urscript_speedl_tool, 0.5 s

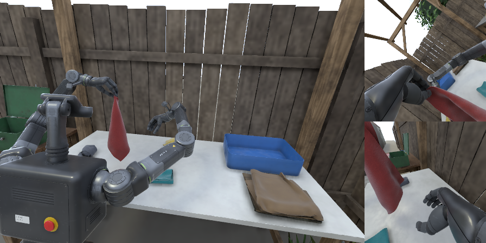R -178 433 986, -47 79 -40, -65 0 76, 52, tips 15 14 125, 21 81 125, 4 80 125, -12 81 121, -28 83 110. L -372 199 925, 65 74 14, -75 62 24, 0, tips 17 -39 124, 19 -56 127, 3 -52 127, -13 -47 121, -28 -49 109. Base. Camera 641, 1 35 94, 100 -4 0

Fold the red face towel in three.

speedl(in_tool([0.000, 0.000, 0.000, 0.00, 0.00, 0.00]), a=5) # right
rq_move(118) # right
set_thumb([0.000, 0.000, 0.000]) # right
set_index([0.000, 0.000, 0.000]) # right
set_middle([0.000, 0.000, 0.000]) # right
set_ring([0.000, 0.000, 0.000]) # right
set_little([0.000, 0.000, 0.000]) # right
speedl(in_tool([0.000, 0.000, 0.000, 0.00, 0.00, 0.00]), a=5) # left
rq_move(255) # left
set_thumb([0.000, 0.000, 0.000]) # left
set_index([0.000, 0.000, 0.000]) # left
set_middle([0.000, 0.000, 0.000]) # left
set_ring([0.000, 0.000, 0.000]) # left
set_little([0.000, 0.000, 0.000]) # left
set_base([0.000, 0.000, 0.000])
